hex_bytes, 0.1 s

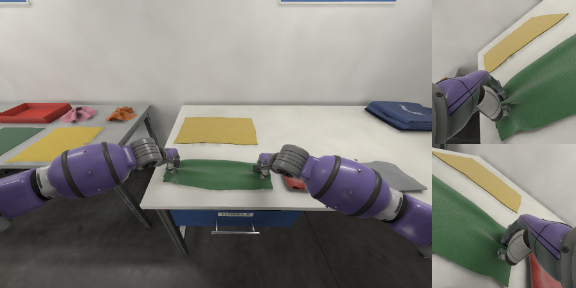R 183 466 363, 0 100 2, 5 -2 100, 13, tips 17 37 121, 21 63 124, 4 67 124, -13 66 122. L -172 467 392, 0 100 2, -6 2 -100, 14, tips 16 -36 122, 21 -65 124, 4 -67 124, -13 -65 122. Base. Head 0 40. Camera 1287, 0 65 76, 100 0 0

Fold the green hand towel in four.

800800800800800800EF68008168018007F18038007F38018007F4800800800800800800800FF9800800800800811800800800800800813800800800800800800
